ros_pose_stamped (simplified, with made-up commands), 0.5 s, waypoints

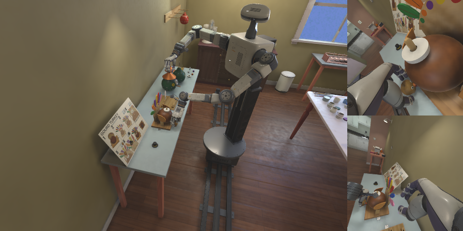R 540 -270 1044, 22 41 -89, 91 24 34, 22, tips 15 28 124, 24 65 125, 6 66 125, -10 40 66, -21 39 59. L 614 7 733, 0 0 -100, -82 -58 0, 52, tips 15 -14 124, 24 -81 125, 6 -80 125, -10 -40 66, -21 -40 59. Base. Camera 1137 1011 1708, -35 -70 -63, -91 42 4
right_pose: {position: {x: 0.5400, y: -0.2699, z: 1.0437}, orientation: {x: -0.567, y: -0.788, z: -0.238, w: 0.030}}
right_gripper: {position: 0.0224}
right_thumb: {thumb_x: 0.0152, thumb_y: 0.0282, thumb_z: 0.1242}
right_index: {index_x: 0.0238, index_y: 0.0655, index_z: 0.1254}
right_middle: {middle_x: 0.0062, middle_y: 0.0658, middle_z: 0.1252}
right_ring: {ring_x: -0.0099, ring_y: 0.0399, ring_z: 0.0660}
right_little: {little_x: -0.0213, little_y: 0.0388, little_z: 0.0594}
left_pose: {position: {x: 0.6141, y: 0.0072, z: 0.7329}, orientation: {x: 0.888, y: -0.460, z: 0.000, w: 0.001}}
left_gripper: {position: 0.0517}
left_thumb: {thumb_x: 0.0148, thumb_y: -0.0136, thumb_z: 0.1245}
left_index: {index_x: 0.0238, index_y: -0.0806, index_z: 0.1252}
left_middle: {middle_x: 0.0059, middle_y: -0.0799, middle_z: 0.1253}
left_ring: {ring_x: -0.0101, ring_y: -0.0403, ring_z: 0.0658}
left_little: {little_x: -0.0212, little_y: -0.0396, little_z: 0.0593}
base: {forward: 0.0000, left: 0.0000, turn_left: 0.000}

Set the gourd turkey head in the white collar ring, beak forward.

right_pose: {position: {x: 0.5401, y: -0.2700, z: 1.0474}, orientation: {x: -0.566, y: -0.789, z: -0.238, w: 0.030}}
right_gripper: {position: 0.0228}
right_index: {index_x: 0.0238, index_y: 0.0654, index_z: 0.1254}
right_middle: {middle_x: 0.0063, middle_y: 0.0661, middle_z: 0.1250}
right_ring: {ring_x: -0.0100, ring_y: 0.0398, ring_z: 0.0661}
right_little: {little_x: -0.0209, little_y: 0.0388, little_z: 0.0594}
left_pose: {position: {x: 0.6142, y: 0.0072, z: 0.7328}, orientation: {x: 0.888, y: -0.460, z: 0.000, w: 0.001}}
left_gripper: {position: 0.0419}
left_thumb: {thumb_x: 0.0148, thumb_y: -0.0186, thumb_z: 0.1245}
left_index: {index_x: 0.0238, index_y: -0.0756, index_z: 0.1252}
left_middle: {middle_x: 0.0059, middle_y: -0.0749, middle_z: 0.1252}
left_ring: {ring_x: -0.0102, ring_y: -0.0402, ring_z: 0.0658}
left_little: {little_x: -0.0209, little_y: -0.0396, little_z: 0.0593}
base: {forward: 0.0001, left: 0.0001, turn_left: 0.000}
